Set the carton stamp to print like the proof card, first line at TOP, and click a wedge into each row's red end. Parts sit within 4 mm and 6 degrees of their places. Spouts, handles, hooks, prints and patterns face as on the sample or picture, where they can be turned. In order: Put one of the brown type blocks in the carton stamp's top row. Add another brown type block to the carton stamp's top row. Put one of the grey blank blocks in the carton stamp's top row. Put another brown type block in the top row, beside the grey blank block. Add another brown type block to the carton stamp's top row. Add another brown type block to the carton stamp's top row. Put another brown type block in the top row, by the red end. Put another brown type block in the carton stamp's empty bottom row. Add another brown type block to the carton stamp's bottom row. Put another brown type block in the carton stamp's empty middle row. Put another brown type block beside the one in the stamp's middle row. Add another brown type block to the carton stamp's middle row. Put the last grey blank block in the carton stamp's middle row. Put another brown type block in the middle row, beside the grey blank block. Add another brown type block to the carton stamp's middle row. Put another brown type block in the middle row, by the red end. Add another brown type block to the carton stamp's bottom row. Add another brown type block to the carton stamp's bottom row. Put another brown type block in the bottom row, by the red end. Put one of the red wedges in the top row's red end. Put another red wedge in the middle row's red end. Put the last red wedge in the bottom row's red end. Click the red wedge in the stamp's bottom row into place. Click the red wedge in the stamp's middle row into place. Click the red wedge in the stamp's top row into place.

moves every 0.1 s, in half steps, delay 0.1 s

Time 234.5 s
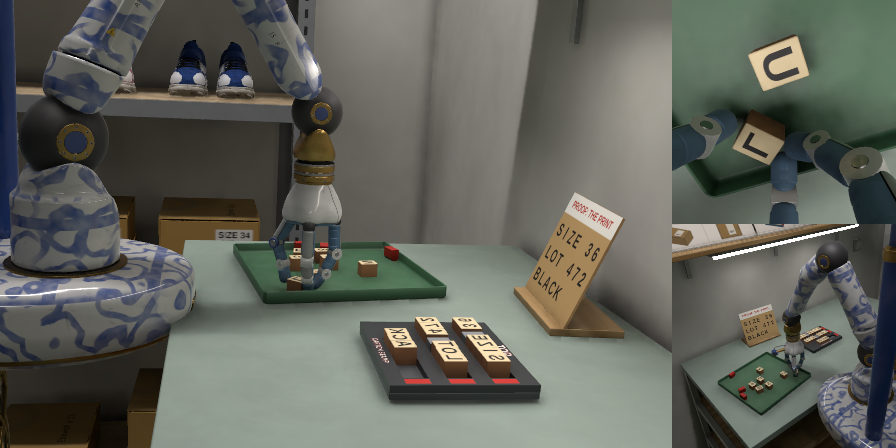C512 R493585549500600500583500444023t500458647i508504647m493504646e445459539

hold
Rt500503500
Rt500505500
Rt500507499i499499499m501499500
Rt500508499i499498499m501498501
Rt500508498i498497498m501497500
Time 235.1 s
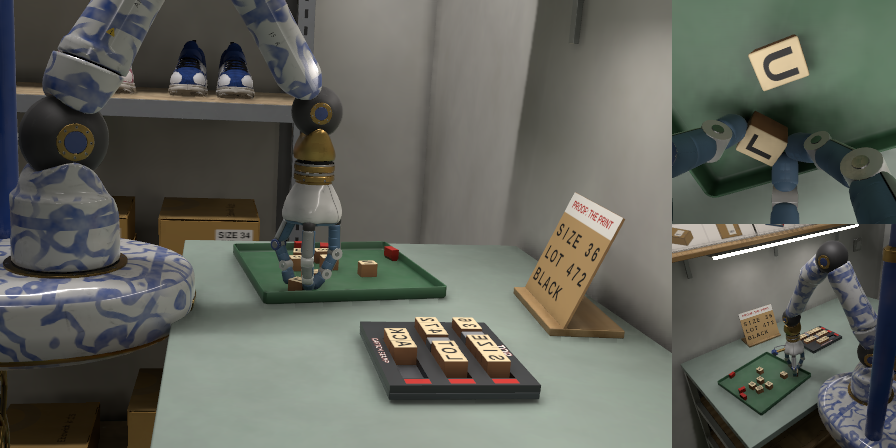C512 R493585549500600500583500444020t500465647i507505647m493505647e445459539

Ri498495498m502495500
Rt500507497i498494498m502494498
hold
hold
R500484500
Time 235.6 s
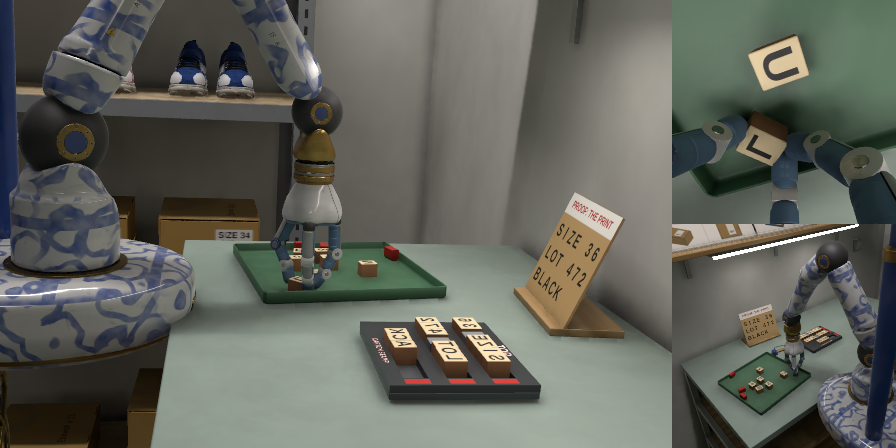C512 R493585549500600500583500444019t500465646i508504647m493504648e445459539

R501464498
R504450486500496500500
R514446471498492499500
R528456439497484497500
R540472411497478495500
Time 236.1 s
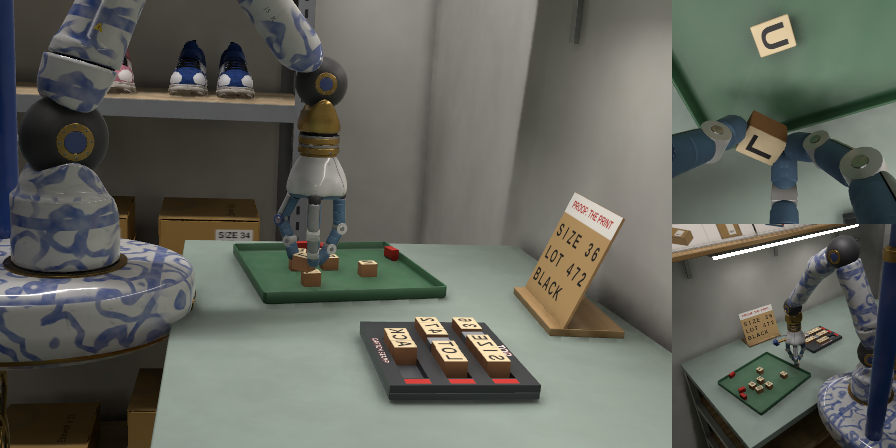C512 R496573545501600500585499448019t500464646i508504647m493504648e439455534

R548488397497472495500
R549500393496468493500
R549506393494466492500
R547506392496466493500
R549506391496466491500
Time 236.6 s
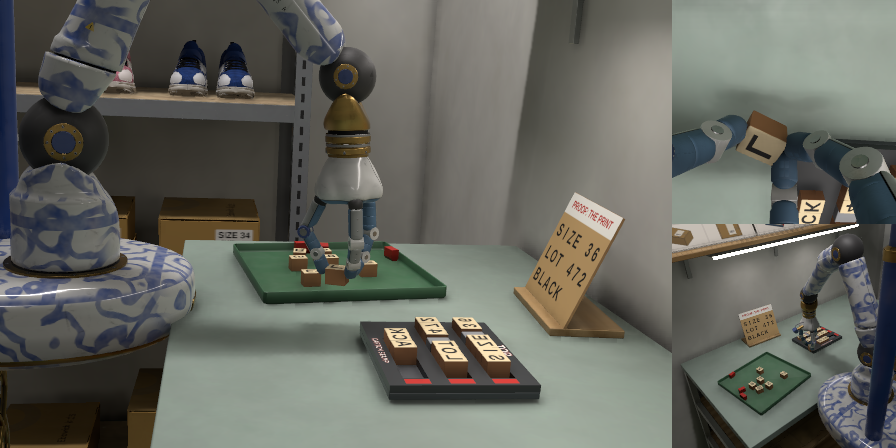C512 R509571516507600498596492474019t500464646i508504647m493504648e443455526

R549506391496466491500
R549504393498468491500
R548506395499468489500
R544510402498470491500e535522453
R537514415498476493500e534524457
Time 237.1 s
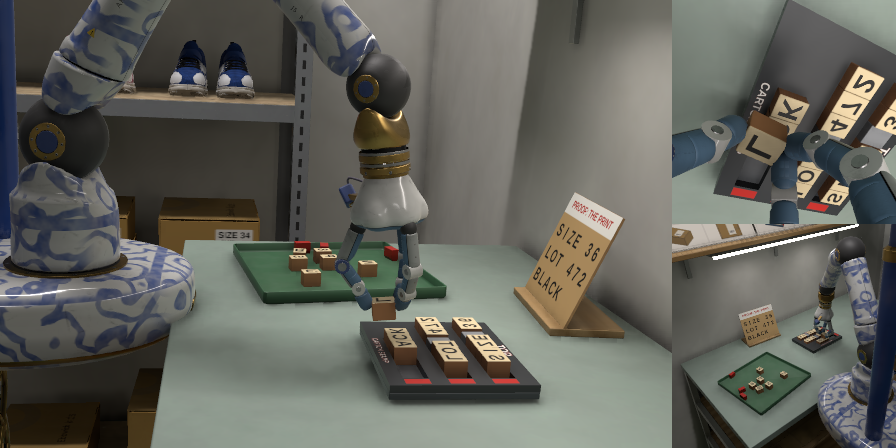C512 R523572484516599500598484507019t500464646i508504647m493504648e455462511

R526520439500486494500e526522465
R516522463499494496500e516518477
R508514486e509508490
R503506497
R500502500500500500500
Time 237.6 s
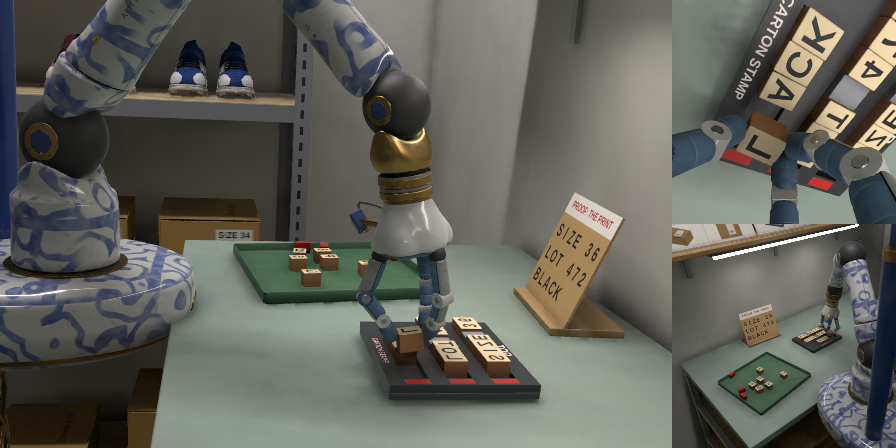C512 R528576475519598501597481514019t500464646i508504647m493504648e459466505

hold
hold
R498516499499500496500
R498528499500502494500
R500526500
R499518502
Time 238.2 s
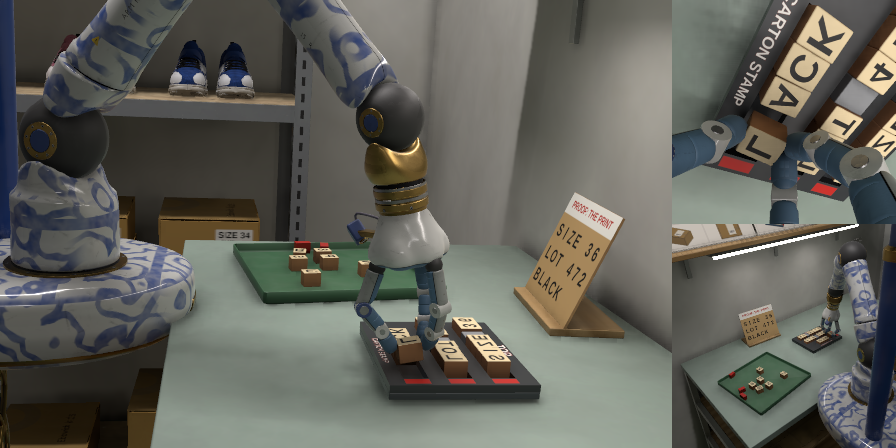C512 R528579475521598501597479513019t500464646i508504647m493504648e460466504

R498510501
R496506499
R498506499499500504500
R502508501499500510500
R505512505497500518500
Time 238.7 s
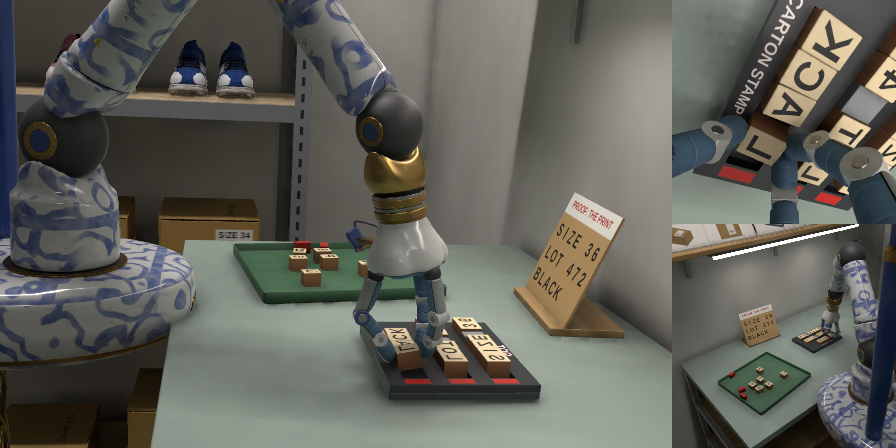C512 R527581475519598500597481513019t500465646i507505647m493504648e461467504

R506512508496500522500
R503508511498500516500
R500504508
R502502507499500502500
R503504505499500504500
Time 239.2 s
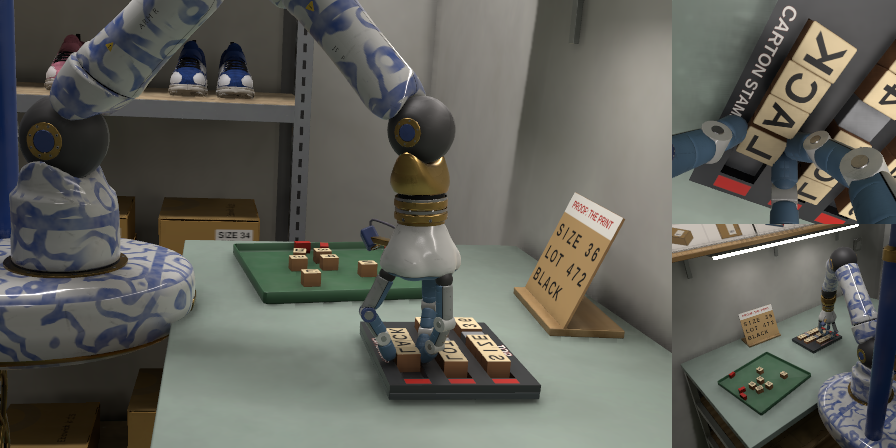C512 R528583477507600499599493513019t500465646i507505647m493504648e467471507

R503504503
hold
hold
Rt500491500i499500500m500500498
Rt500486500m500500497
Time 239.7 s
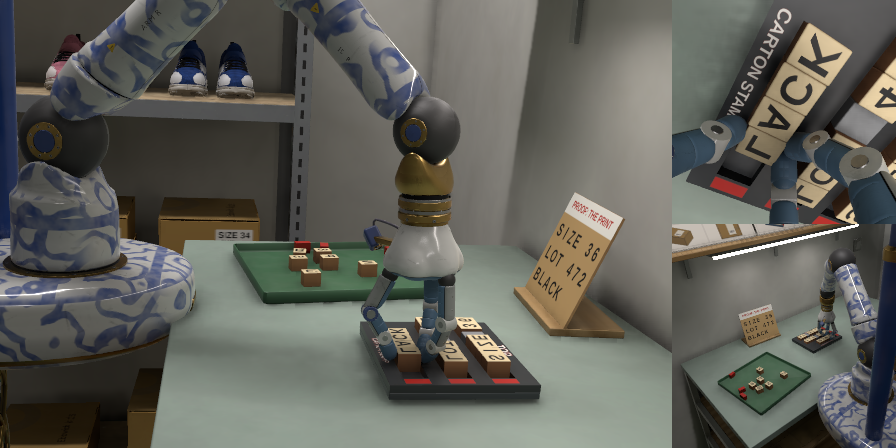C512 R529583477505600498599495513020t500463646i507504647m493504647e468472508

Rt500482499i499499499m501500496
Rt500493500i499500499m501500499
Rt500503500m500500501
Rt500508501
hold
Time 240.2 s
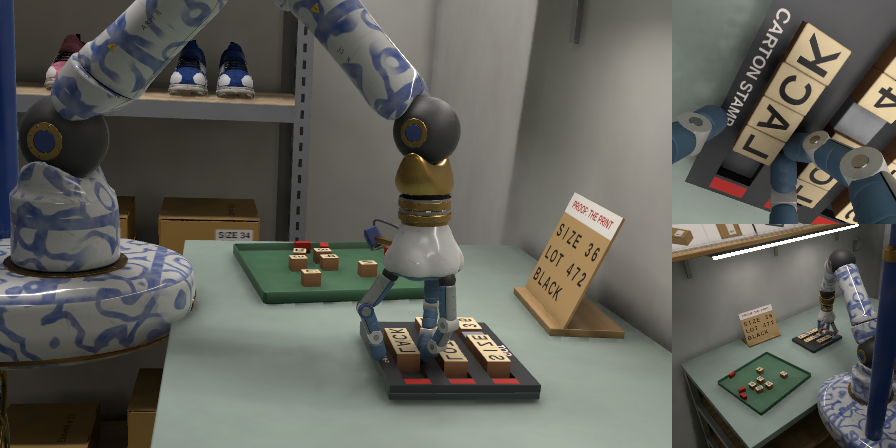C512 R529583477505600498599495513026t500454646i507504646m492504646e468472508

hold
hold
Rm501500500
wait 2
R502500501
R504498501
R501484504500496500500
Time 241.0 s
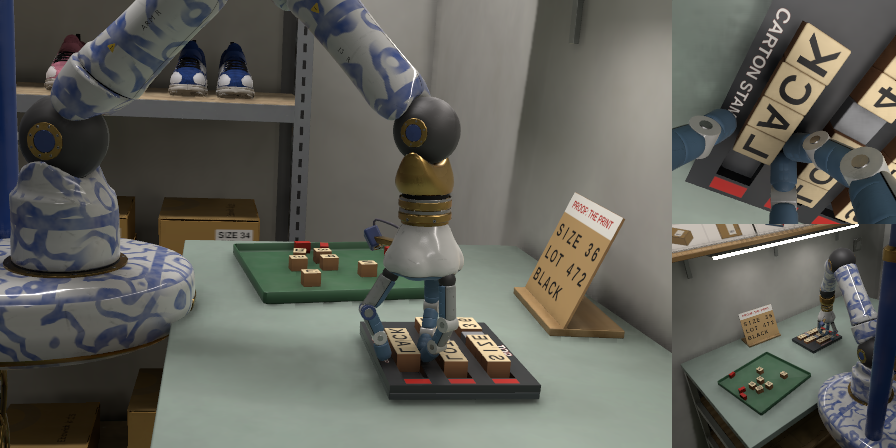C512 R529583477505600498599495513024t500456646i507504646m492504647e468472508

R498468516500492500500
R486462546500486500500
R475466574502478501500
R467476597501470502500
R463490610499462502500
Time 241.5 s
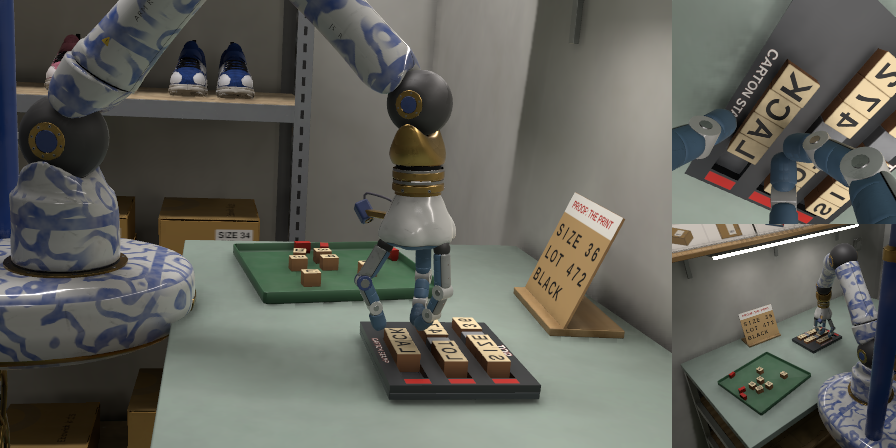C512 R526575487506600499597494524024t500456646i507504646m492504647e462466512

R464500615499458502500
R464502615501458502500
R464502613501458502500
R462504614501458504500
R462504614501458504500
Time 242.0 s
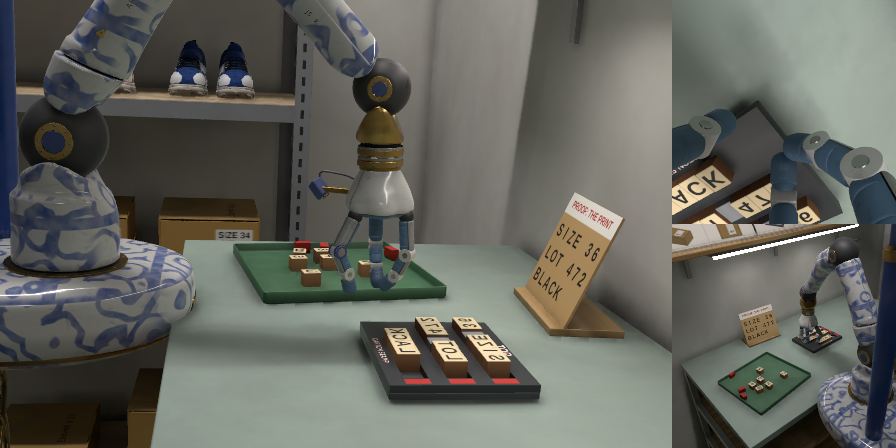C512 R516574518505600501581496558024t500456646i507504646m492504647e452459522

R464502613499458502500
R464502615499458502500
R464504615501458502500
R464504613501458502500
R462504612499460502500
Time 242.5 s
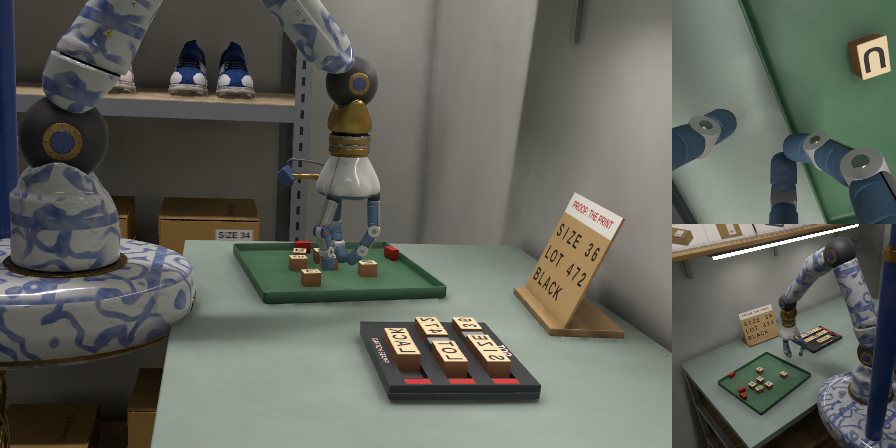C512 R505574549502600501552498585024t500456646i507504646m492504647e447458530

R462504614499460502500
R464504615501458502500
R464504613502460501500
R464504613500464500500
R466508605500472500500e503518550
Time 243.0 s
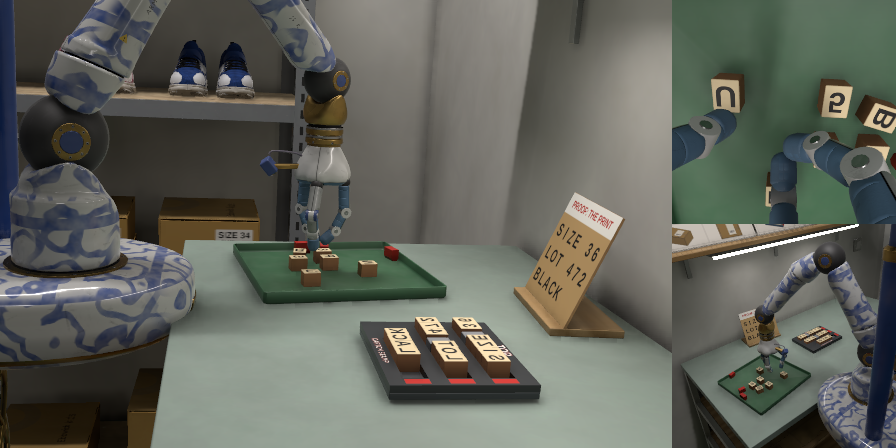C512 R495575580501600500516500599024t500456646i507504646m492504647e447460540

R470514591500480500500
R479518565502488501500
R488522538502494501500
R496516515
hold
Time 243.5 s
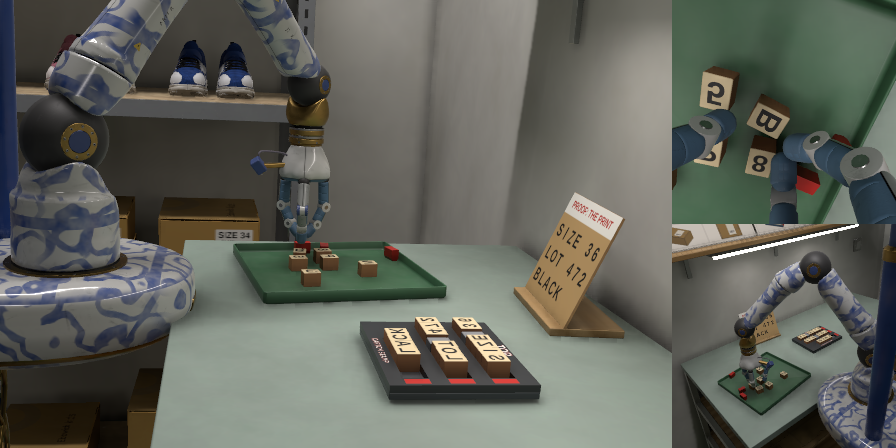C512 R488579602500600500498500600024t500456646i507504646m492504647e450465552

hold
hold
R498514499
R498528501
R499532502
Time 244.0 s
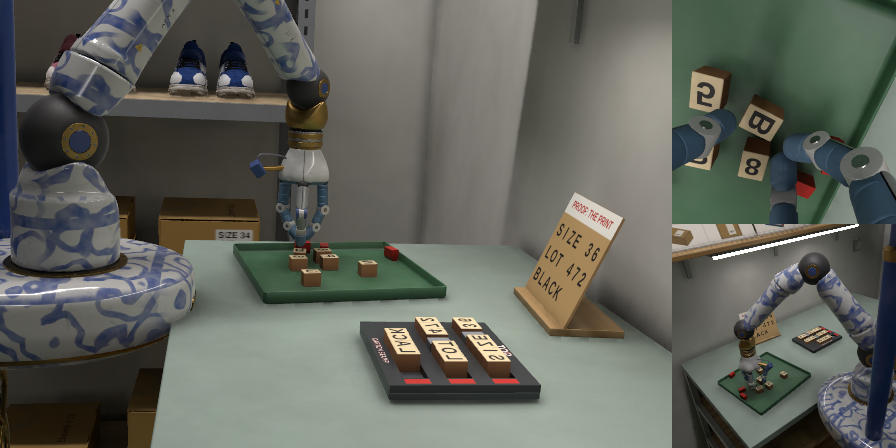C512 R488581602500600500498500600024t500456646i507504646m492504647e451466553

R500528500500502500500
R501518498
hold
hold
hold
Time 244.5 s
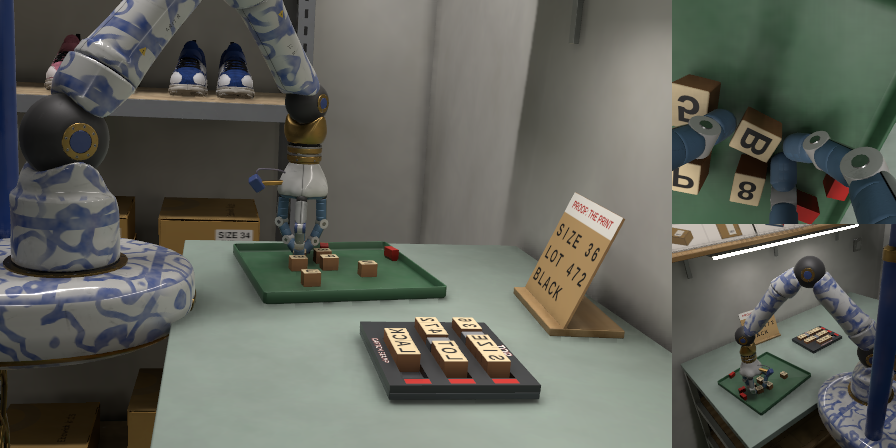C512 R488585602500600500499500600024t500456646i507504646m492504647e452468554

Rt500508500
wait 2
Rt500504500
Rt500505500i500499500m501499500
Rt500506499m502498500
Rt500507499i500497501
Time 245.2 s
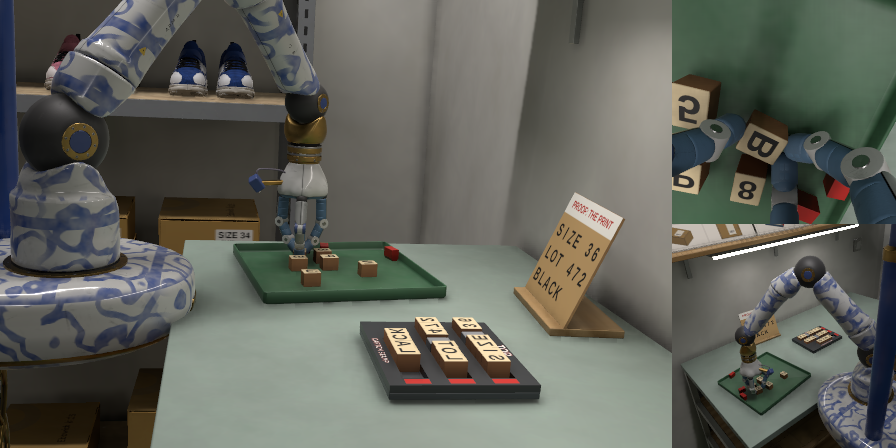C512 R488585602500600500499500600020t500463647i507505646m492505647e452468554

Rt500507498m503496499
Ri498495499
Rt500507497m503494497
hold
hold
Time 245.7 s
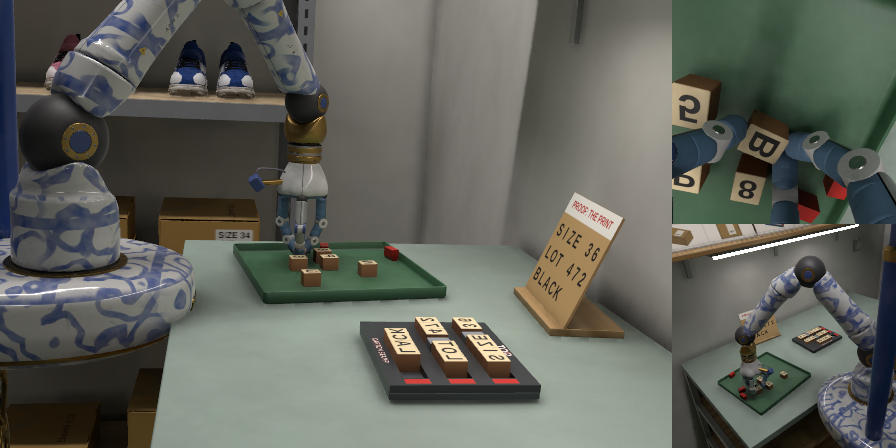C512 R488585602500600500499500600019t500465647i507505648m493505648e452468554

R500484500
R501462498
R503448488500504500500
R507448475500510500500
R509460457500518500500
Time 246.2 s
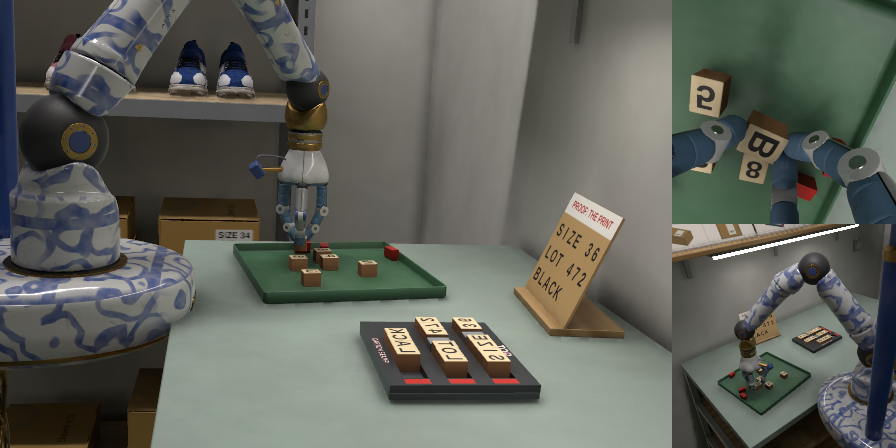C512 R488576600500600500501500600019t500464646i507504648m493504647e448463549

R513474441498528501500
R517486434498540501500
R517494434498552501500
R516498432498562501500
R516502432498572501500
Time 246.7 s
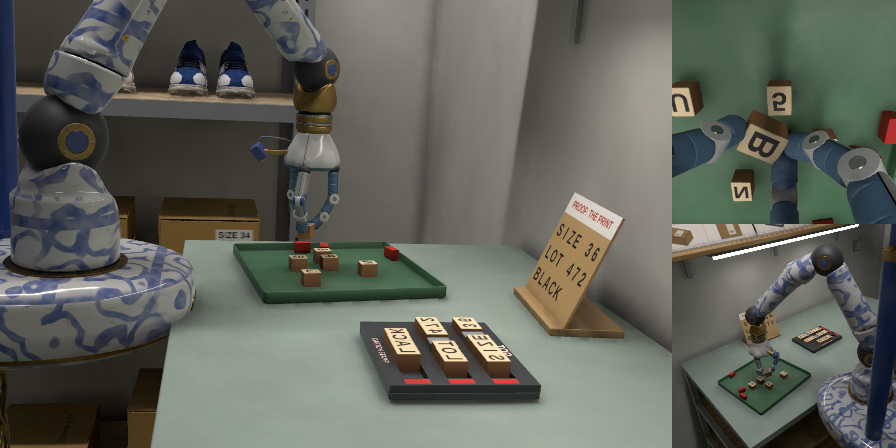C512 R492571586500600500531500595019t500464646i507504648m493504647e444459543

R518504432498578501500
R518504432496580501500
R518502430496582501500
R516502432498582501500
R516502432499582502500
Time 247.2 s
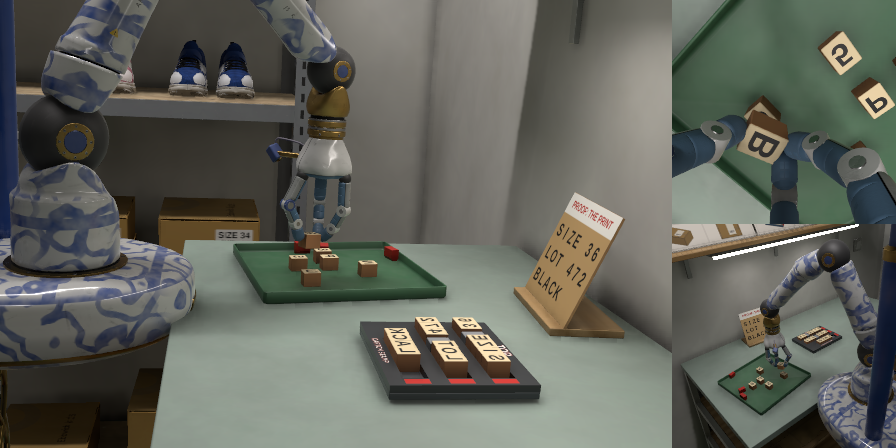C512 R496571567498600499587503550019t500464646i507504648m493504647e443457538

R518504432498582501500
R518504432498582501500
R516502432499582502500
R516502432499582502500
R516502430499582502500
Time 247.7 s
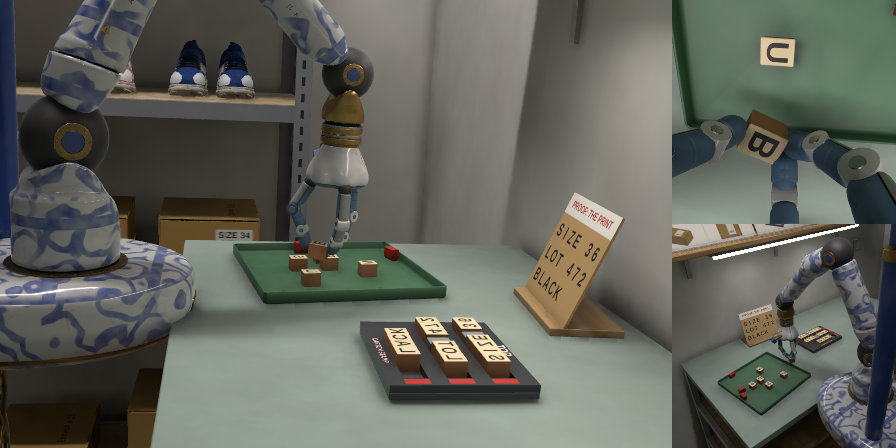C512 R501571549495600502596505474019t500464646i507504648m493504647e443457534

R516504432499582502500
R516504432499582502500
R516504432502580501500
R516502432502580501500
R516502432500582500500
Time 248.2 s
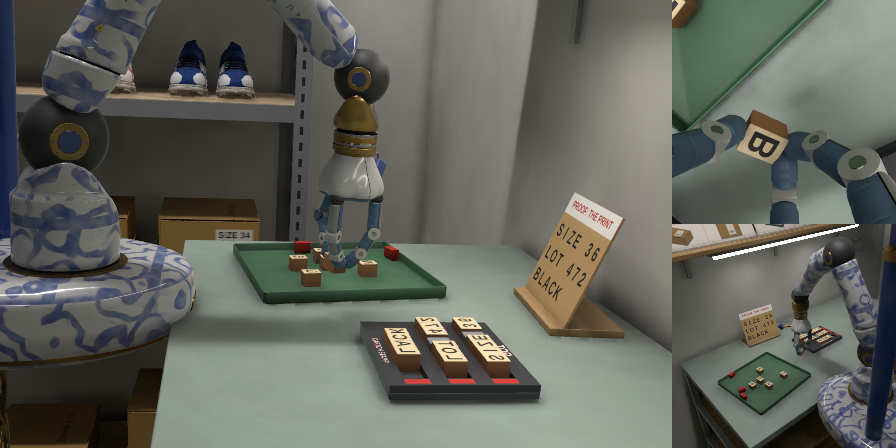C512 R506571530496600507549508413019t500464646i507504648m493504647e446457531

R516502432500582500500
R516504432500582500500e513508497
R516504432501582498500e515508500
R517502434501580498500
R515502434501580498500
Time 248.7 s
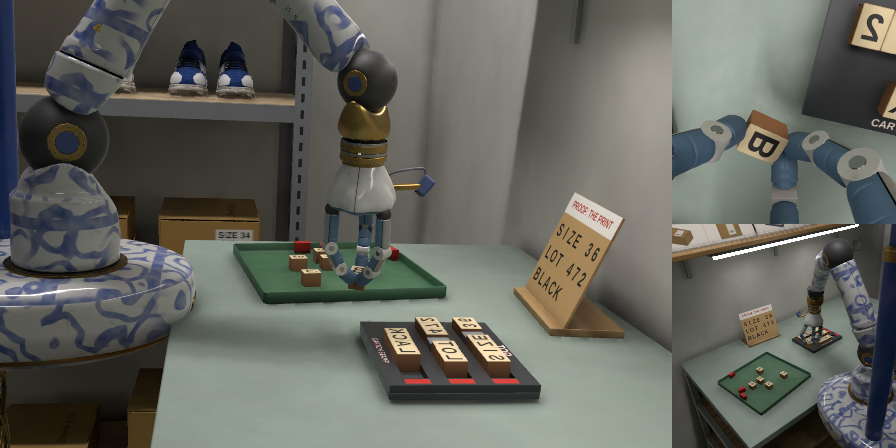C512 R510571511502600509473509404019t500464646i507504648m493504647e450459529

R516504432501582498500
R516504432501582498500
R516502432501574498500
R515504434501568498500
R517504434499558498500
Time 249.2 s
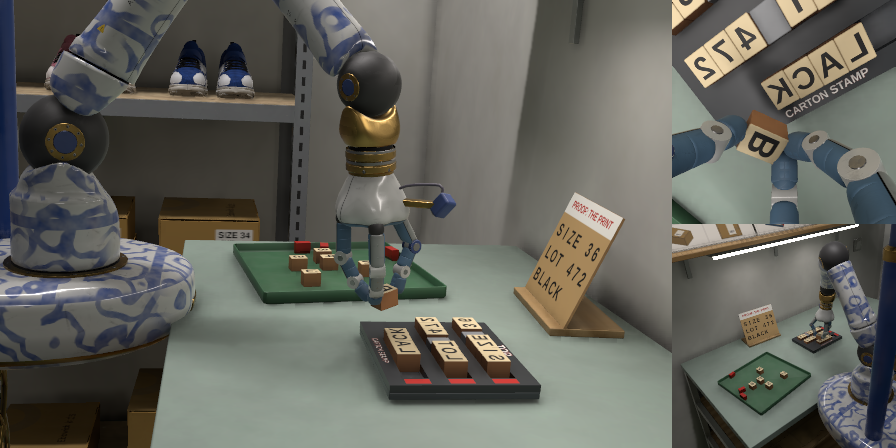C512 R515572492509599506415511449019t500464646i507504648m493504647e456462528

R516506432499546498500
R515510434499534498500
R515516436501524498500
R513522450500514500500
R509526465498506499500
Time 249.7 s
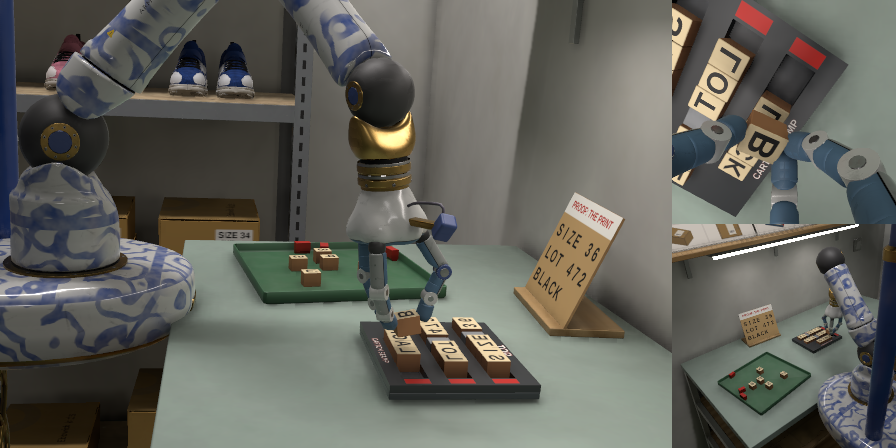C512 R520573474513599502402513487019t500464646i507504648m493504647e465469523

R504518485
hold
hold
hold
R500518500498500501500
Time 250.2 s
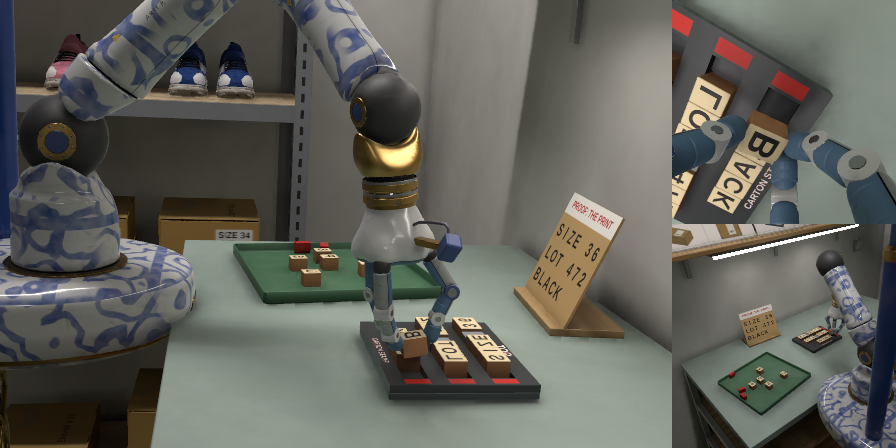C512 R521577470513599501401513489019t500464646i507504648m493504647e469471521

R500530500493500502500
R500528500
R498518501
R496510499500502500500
R496506499
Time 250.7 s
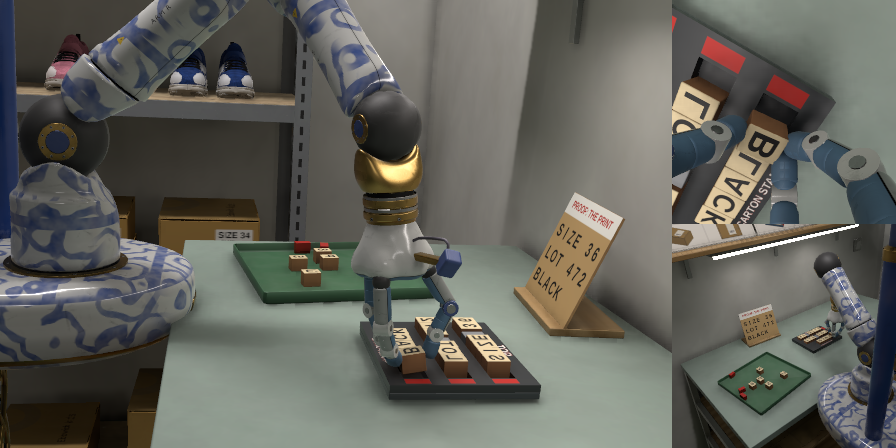C512 R521582470512599498401511489019t500464646i507504648m493504647e471474522

R498506499499500504500
R502506501499500510500
R505506503497500518500
R505504505496500522500
R502504507497500518500
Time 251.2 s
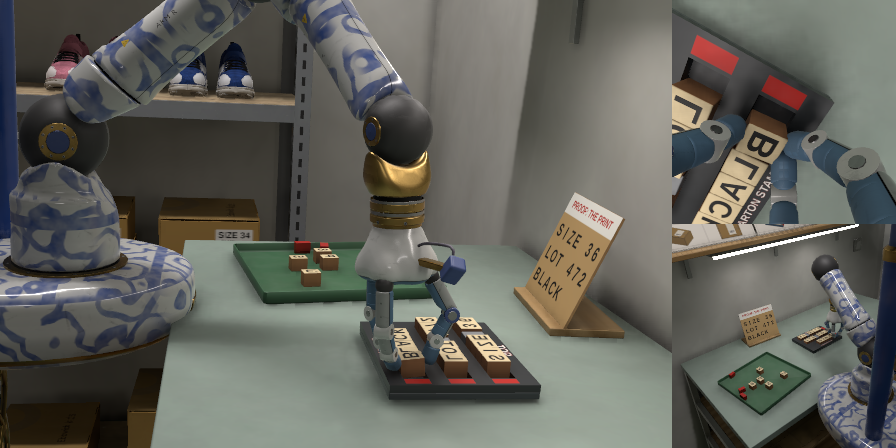C512 R521583470504600497401504489019t500464646i508504648m493504647e474477523

R499504502499500510500
hold
hold
Rt500493500i499501499m500501500
Rt500488500i499502498
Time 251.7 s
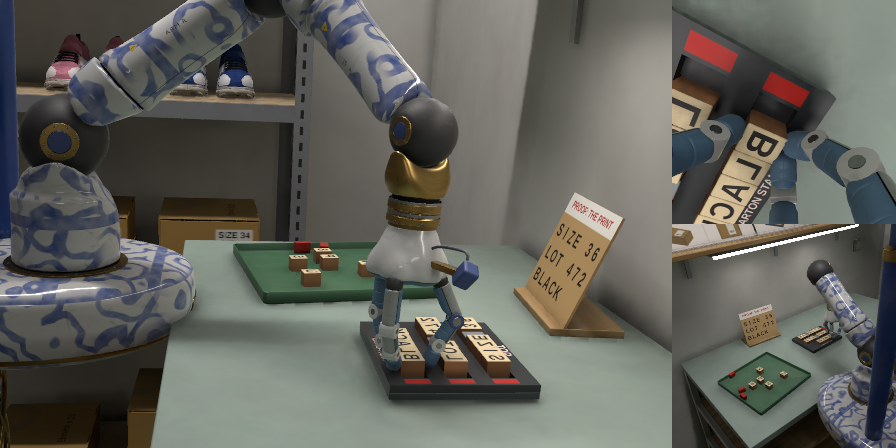C512 R521583471496600496401495490019t500464646i508503648m493504647e477480525

Rt500484499i498502497
Rt500492500i499501499
Rt500501500
Rt500506502i500499501
Rt500507501
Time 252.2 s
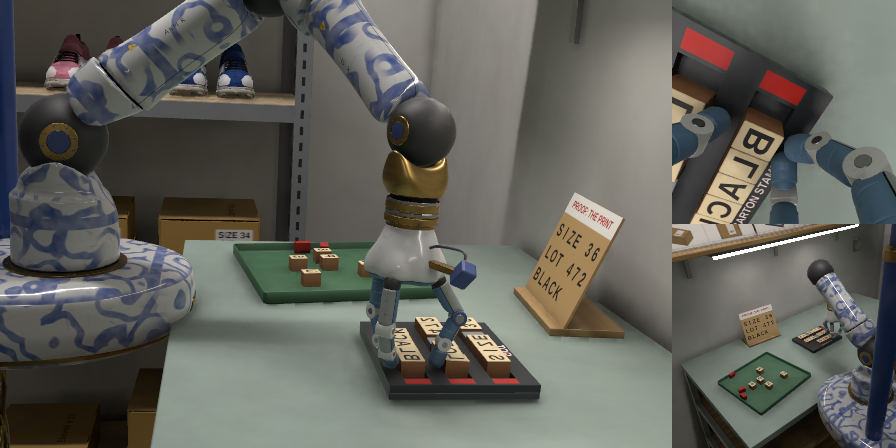C512 R520583471496600496401495490027t500453646i507505646m492504647e477480525

Rt500505501
hold
hold
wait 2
R500500500
hold
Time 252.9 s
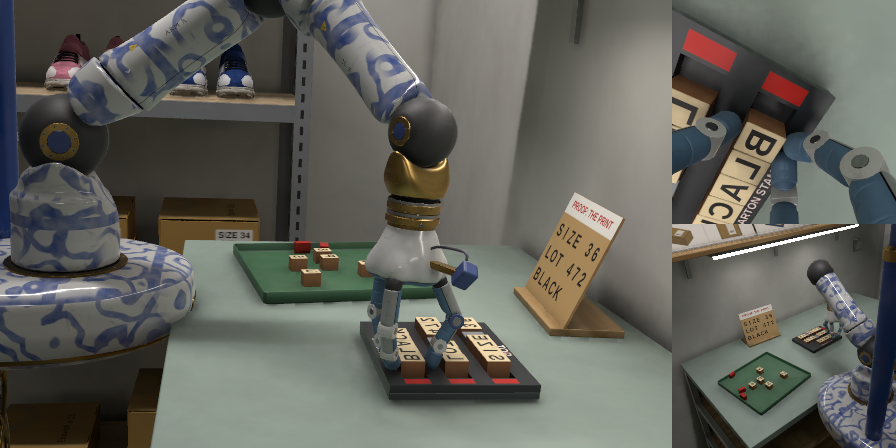C512 R521583471496600496401495489022t500460647i507504647m493504647e477480525

hold
hold
Rt500498500
Rt500497500
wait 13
R498500501
R498498501
R496484507500498500500
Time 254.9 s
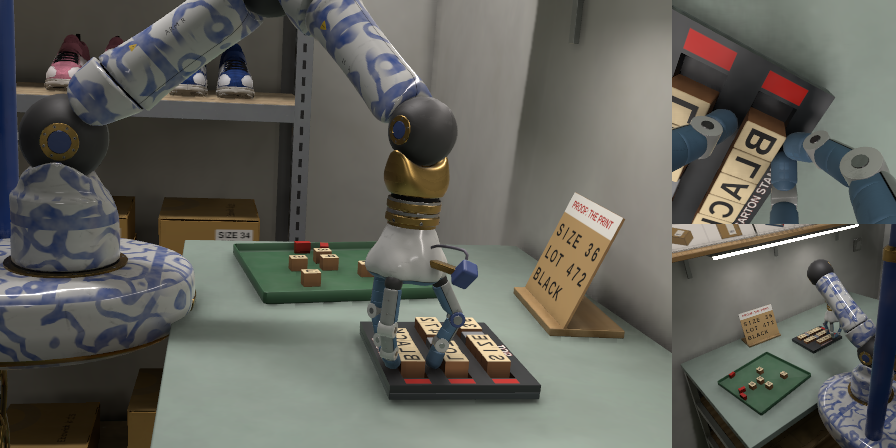C512 R521583471496600496401495489024t500457647i507504647m493504647e477480525

R497468520500492500500
R493460552500484500500
R486464585500478500500
R482480609502468501500
R479494621502460501500
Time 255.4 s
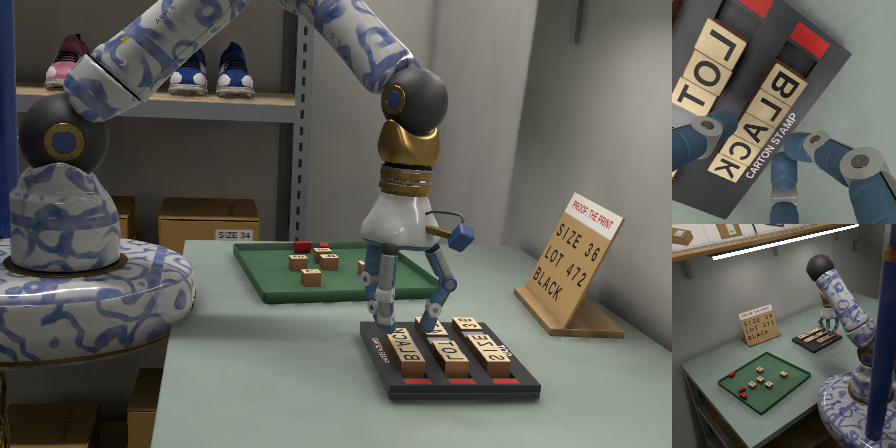C512 R519575482497600496402496479024t500457647i507504647m493504647e469473532

R480500623502458501500
R480502625502458501500
R482504625502458501500
R483504622504458501500
R482504624504456501500
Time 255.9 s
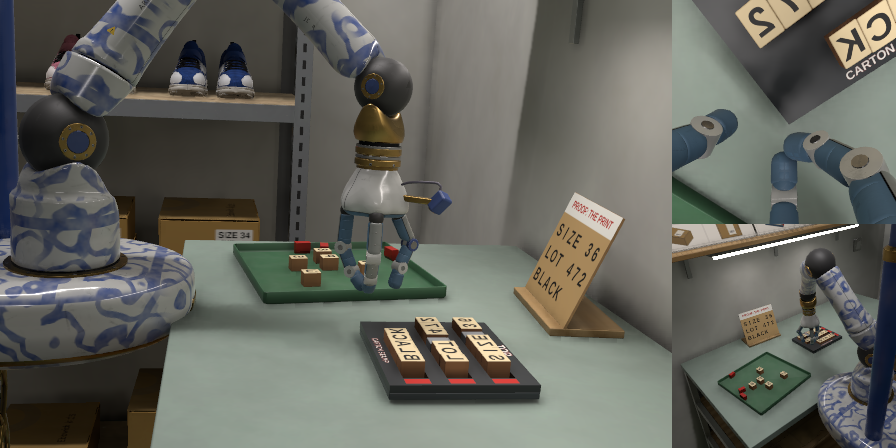C512 R513574519499600496420497440024t500457647i507504647m493504647e451463545

R480504623502456499500
R480502623502456499500
R480502623504458501500
R482504625504458501500
R482504625504458501500
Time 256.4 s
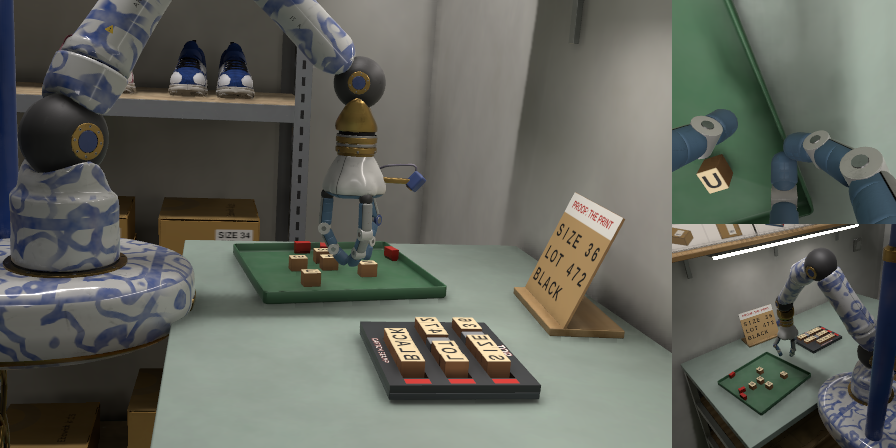C512 R508574549500600497448498415024t500457647i507504647m493504647e444462551

R480504623504456501500
R480504623504456501500
R482504624502460501500
R482504624502464501500
R482510615504470501500
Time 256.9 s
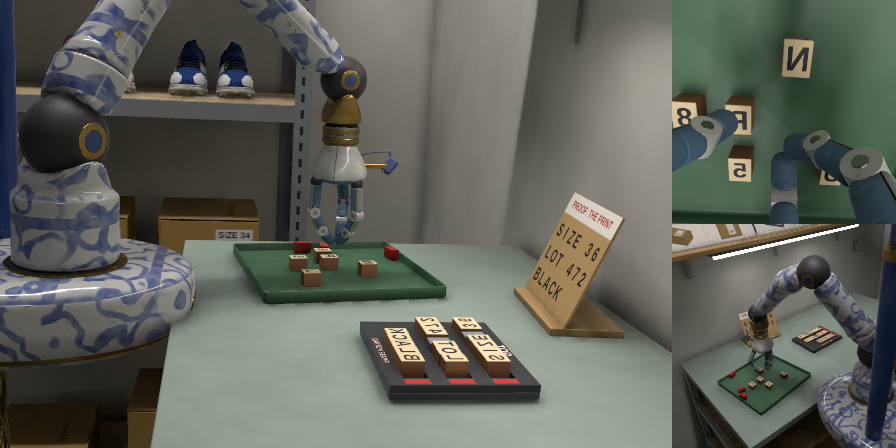C512 R502574583501600499486499401024t500457647i507504647m493504647e440465560

R484516601504478501500
R490522572502488501500
R493524542
R497516518502498501500
hold
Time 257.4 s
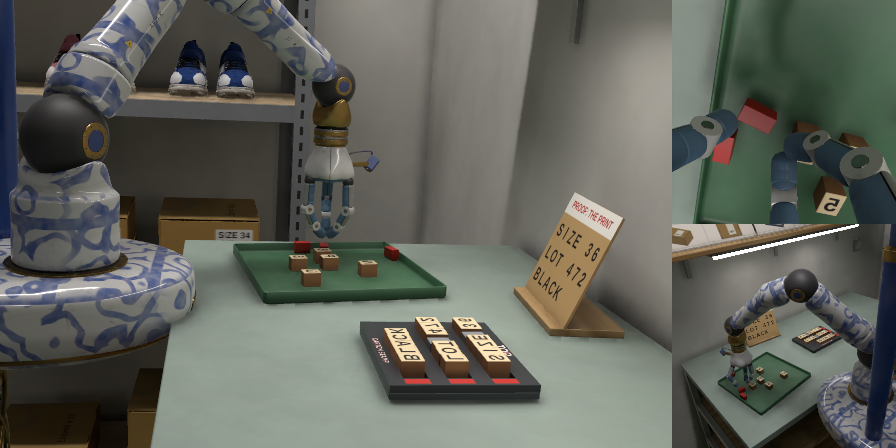C512 R498579608500600500504500400024t500457647i507504647m493504647e441473571

hold
hold
hold
hold
R500516500
R500530500
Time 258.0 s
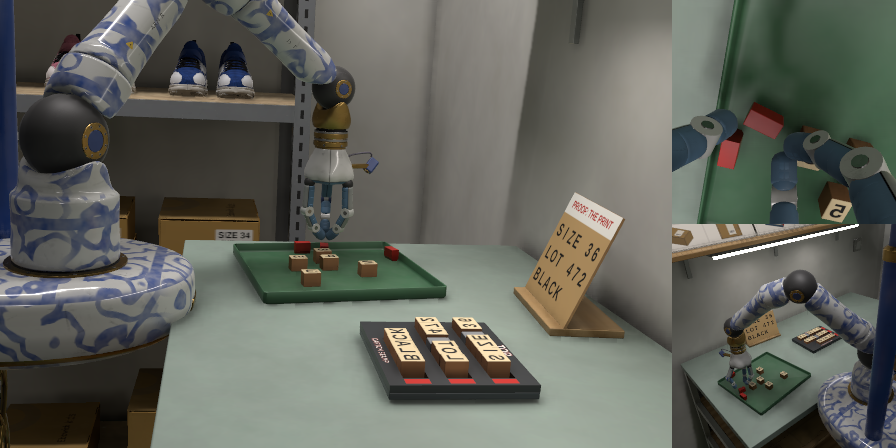C512 R498579608500600500504500400024t500457647i507504647m493504647e442474571

R500534500
R498528499
R498518499
hold
hold
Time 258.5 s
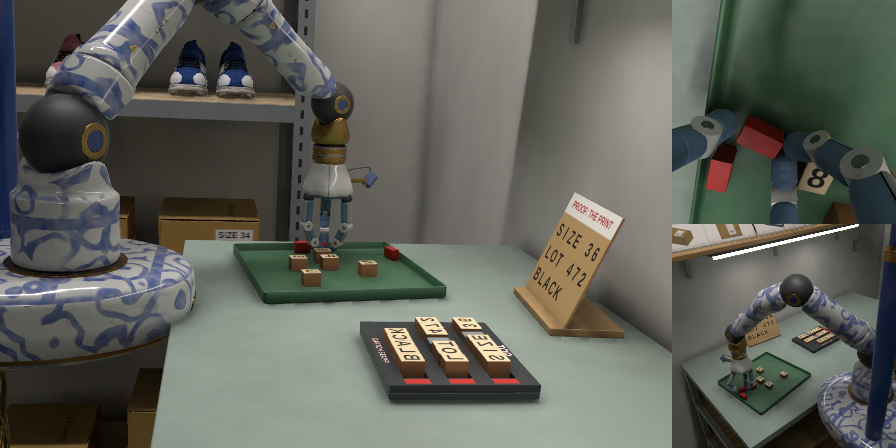C512 R498586608500600500504500400024t500457647i507504647m493504647e443476573

hold
Rt500507500
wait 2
Rt500503500
Rt500504499m501499499
Rt500506498i499498499m501498498
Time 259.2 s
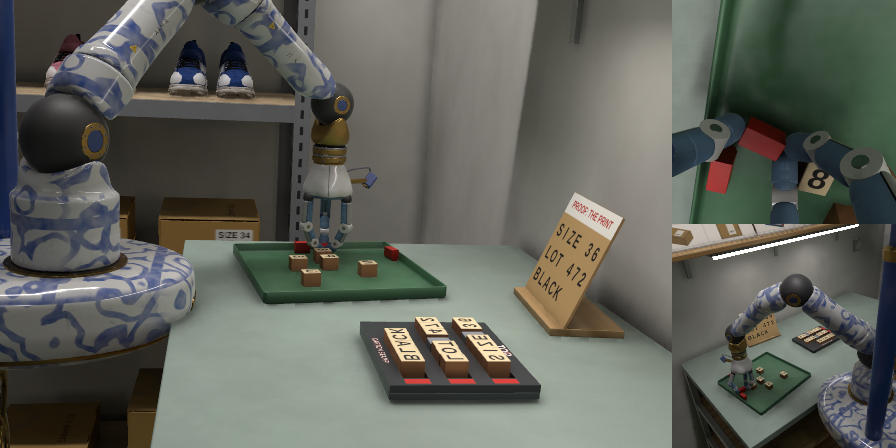C512 R498586608500600500504500400021t500463647i507505647m493505647e443476573

Rt500507497m502497498
Rt500507497i498497499m502496498
Rt500507498i498496499
Ri497495498m503494498
hold
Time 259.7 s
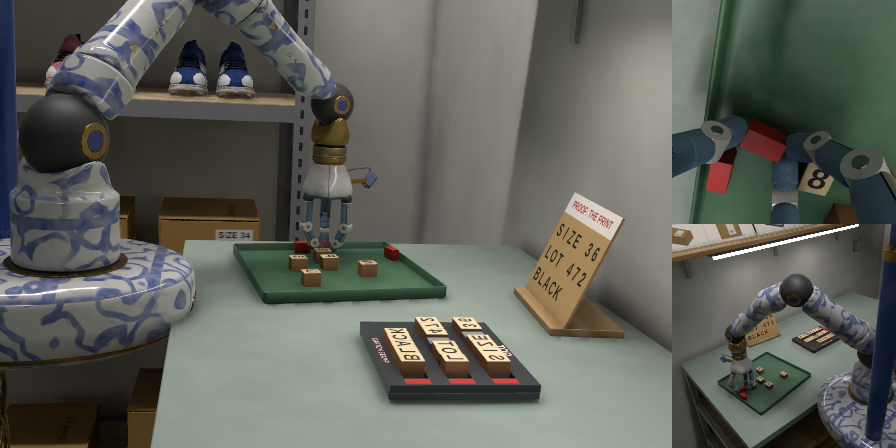C512 R498586608500600500504500400019t500465646i507505647m493505646e443476573

hold
R500484500
R501464498
R504448486
R511442472500504500500e482472475
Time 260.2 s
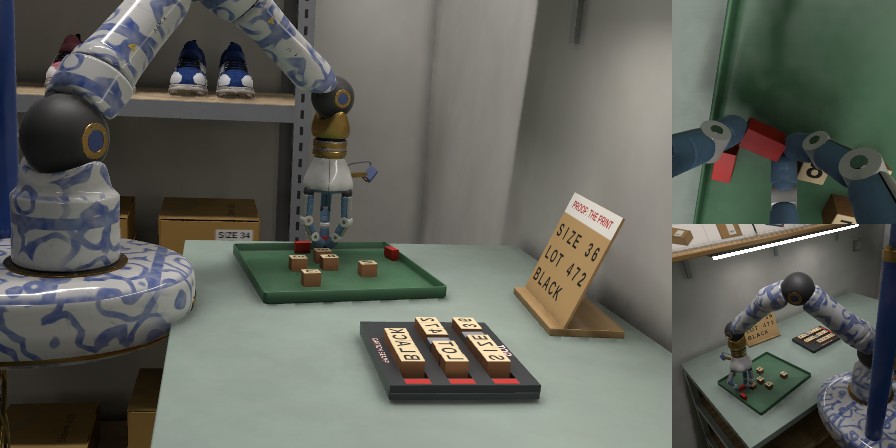C512 R498580607500600500504500400019t500464646i507504647m493504647e441472570

R522452440500512500500
R530468409500518500500
R537486390502526499500
R539498384502534499500
R538502386502538499500
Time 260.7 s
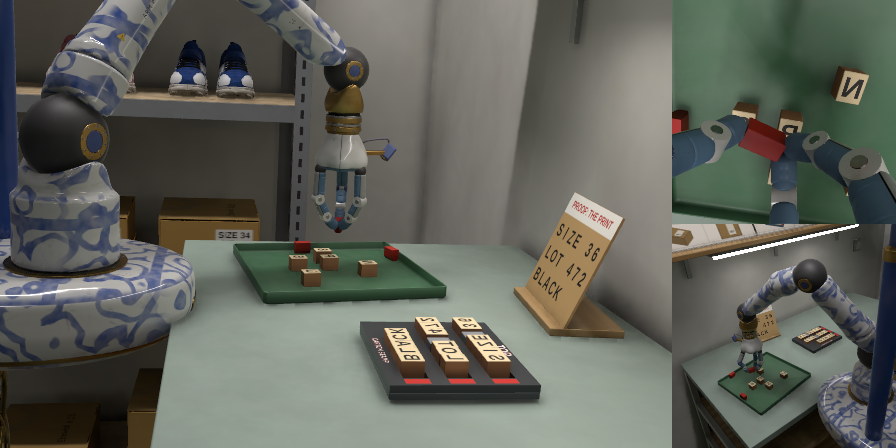C512 R505571589501600502491502400019t500464646i507504647m493504647e441466561

R538502388502540499500
R538504386501542498500
R538504386501542498500
R538504386501540496500
R538502388501540496500
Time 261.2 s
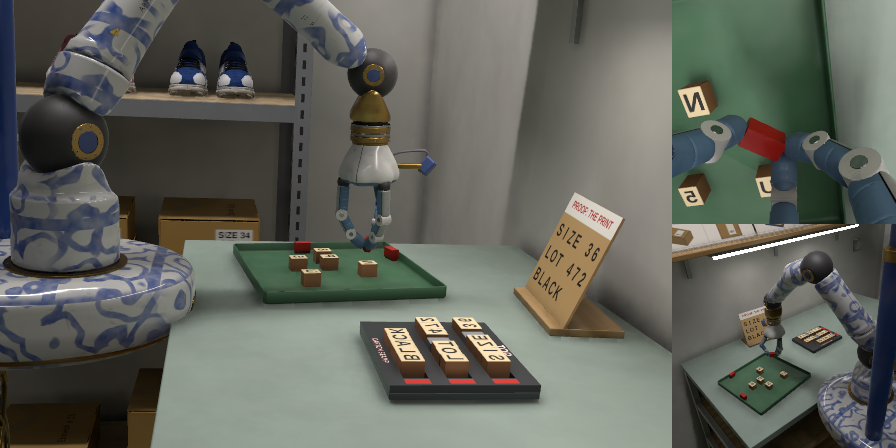C512 R517571555504600504451505413019t500464646i507504647m493504647e448464550

R538502388501540496500
R538504388501540496500
R538504386501540496500
R538504386501540496500
R538504388501540496500
